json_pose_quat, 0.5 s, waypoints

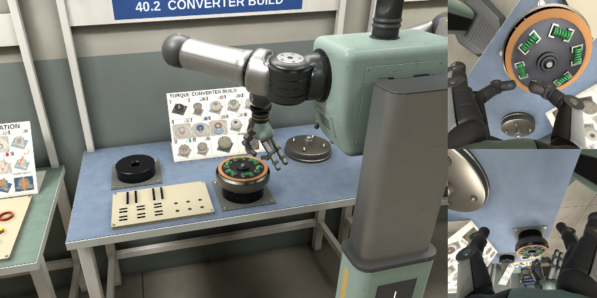R 431 -72 181, -2 34 -94, -100 0 2, 119, tips 0 -69 145, 23 103 129, 0 67 147, -23 103 129. L 366 212 145, 2 1 -100, 78 62 2, 19, tips 0 19 129, 23 -94 136, 0 -18 131, -23 -96 135. Base. Camera -803 591 827, 86 -19 -47, -22 -97 -2
{"right": {"position": [0.431, -0.072, 0.181], "rotation": [0.115, -0.694, 0.699, 0.132], "gripper": 0.119, "thumb": [0.000, -0.069, 0.145], "index": [0.023, 0.103, 0.129], "middle": [0.000, 0.067, 0.147], "ring": [-0.023, 0.103, 0.129]}, "left": {"position": [0.366, 0.212, 0.145], "rotation": [0.005, 0.434, 0.901, 0.010], "gripper": 0.019, "thumb": [0.000, 0.019, 0.129], "index": [0.023, -0.094, 0.136], "middle": [0.000, -0.018, 0.131], "ring": [-0.023, -0.096, 0.135]}, "base": [0.000, 0.000, 0.000]}

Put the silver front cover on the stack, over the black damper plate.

{"right": {"gripper": 0.118}, "left": {"position": [0.387, 0.245, 0.167], "rotation": [-0.003, 0.595, 0.804, -0.003], "gripper": 0.020, "index": [0.023, -0.103, 0.129], "ring": [-0.023, -0.100, 0.132]}}
